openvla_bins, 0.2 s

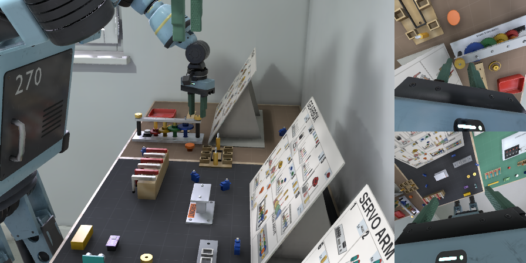R -17 -185 846, 0 94 35, -24 34 -91, 110. L 1 -65 1600, -1 94 35, -79 -22 58, 38. Base. Camera 600, 0 -94 -35

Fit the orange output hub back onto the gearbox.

128 128 128 128 128 128 255 125 127 113 129 102 120 110 128 128 128
